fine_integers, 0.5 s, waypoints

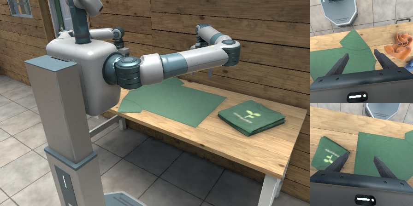R 660 -260 1103, 0 0 -100, 0 100 0, 102. L 539 275 1056, 0 0 -100, 0 100 0, 102. Base. Camera -593 -860 1648, 70 53 -47, 59 -81 -3
66029,-25957,110326,4,-31403,54,10188,53945,27520,105604,29,-31390,-24,10188,0,0,0

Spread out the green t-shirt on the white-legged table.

62192,-26222,99946,-10,-31394,-52,8501,50874,24368,97074,19,-31372,-26,8501,8,-17,-1
